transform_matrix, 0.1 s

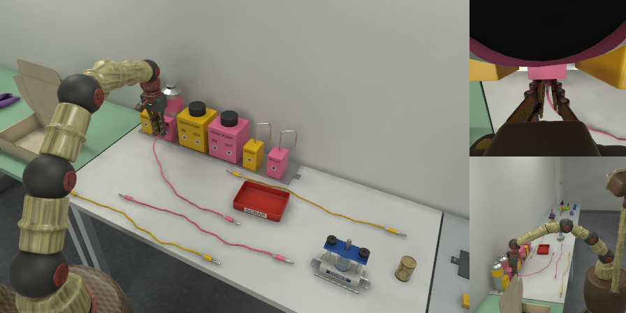R 759 212 68, 8 0 -100, 1 -100 0, 12. Base. Camera -202 -669 954, 68 38 -63, 48 -87 0
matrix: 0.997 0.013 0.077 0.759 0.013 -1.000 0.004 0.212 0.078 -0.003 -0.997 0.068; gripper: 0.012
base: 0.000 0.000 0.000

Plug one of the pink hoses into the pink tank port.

matrix: 0.996 0.013 0.085 0.756 0.013 -1.000 0.001 0.211 0.085 0.000 -0.996 0.070; gripper: 0.033
